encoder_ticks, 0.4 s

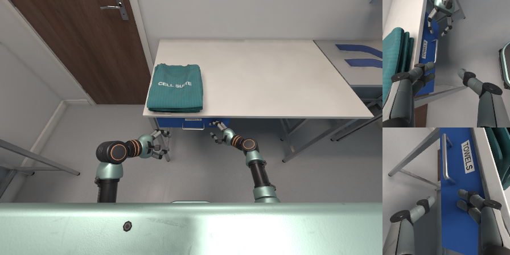R joints -4 4 85 67 -43 -56, 544 -120 712, 67 61 -42, 53 0 85, 43, tips 0 -31 146, 12 30 147, -12 29 146. L joints -20 2 132 36 -79 -7, 404 110 830, 47 -56 -68, -82 1 -57, 44, tips 0 31 146, 12 -29 147, -12 -30 147. Torso joints 662. Base. Head 0 58. Camera 120 0 1409, 53 0 -85, 0 -100 0
2005,2090,3010,2816,1556,1413,43,0,-31,146,12,30,147,-12,29,146,1821,2065,3547,2456,1151,1967,44,0,31,146,12,-29,147,-12,-30,147,662,0,0,2048,2048,2707

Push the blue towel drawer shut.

2017,2089,2998,2813,1554,1415,45,0,-31,146,12,30,147,-12,32,147,1822,2065,3546,2456,1151,1967,43,0,31,146,12,-29,147,-12,-30,147,662,0,0,2048,2047,2707
